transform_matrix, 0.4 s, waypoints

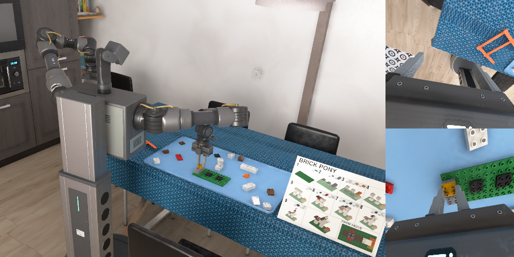R 382 -378 51, 0 0 -100, -17 -99 0, 25. L 444 389 311, 0 0 -100, 0 -100 0, 110. Base. Camera -1214 -964 1025, 84 34 -41, 40 -91 7
right matrix: 0.986 -0.165 0.003 0.382 -0.165 -0.986 -0.002 -0.378 0.004 0.002 -1.000 0.051; gripper: 0.025
left matrix: 1.000 -0.004 -0.002 0.444 -0.004 -1.000 0.001 0.389 -0.002 -0.001 -1.000 0.311; gripper: 0.110
base: 0.000 0.000 0.000

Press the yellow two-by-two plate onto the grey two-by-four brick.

right matrix: 0.988 -0.157 0.003 0.382 -0.157 -0.988 -0.002 -0.378 0.003 0.002 -1.000 0.049; gripper: 0.038
left matrix: 1.000 -0.004 -0.002 0.444 -0.004 -1.000 0.002 0.388 -0.002 -0.002 -1.000 0.311
